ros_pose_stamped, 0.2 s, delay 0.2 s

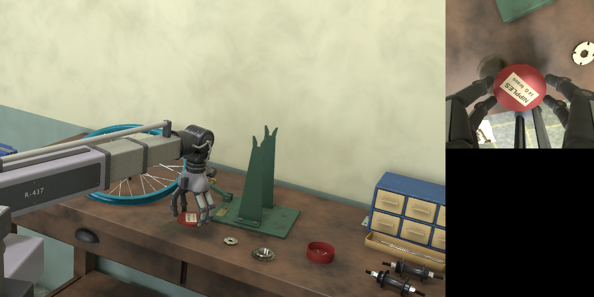R 633 -382 56, 0 0 -100, -54 -84 0, 76, tips 18 -46 147, 18 46 147, -18 45 146, -18 -45 147. Camera -943 -600 831, 94 9 -33, 12 -99 10
pose: {position: {x: 0.6330, y: -0.3816, z: 0.0563}, orientation: {x: -0.959, y: 0.284, z: 0.001, w: 0.001}}
gripper: {position: 0.0757}
thumb: {thumb_x: 0.0182, thumb_y: -0.0458, thumb_z: 0.1467}
index: {index_x: 0.0184, index_y: 0.0459, index_z: 0.1469}
middle: {middle_x: -0.0184, middle_y: 0.0454, middle_z: 0.1463}
ring: {ring_x: -0.0184, ring_y: -0.0453, ring_z: 0.1468}

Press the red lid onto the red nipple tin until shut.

pose: {position: {x: 0.6324, y: -0.3867, z: 0.0554}, orientation: {x: -0.958, y: 0.288, z: 0.001, w: 0.001}}
gripper: {position: 0.0724}
thumb: {thumb_x: 0.0178, thumb_y: -0.0444, thumb_z: 0.1466}
index: {index_x: 0.0184, index_y: 0.0444, index_z: 0.1470}
middle: {middle_x: -0.0184, middle_y: 0.0414, middle_z: 0.1463}
ring: {ring_x: -0.0184, ring_y: -0.0426, ring_z: 0.1470}
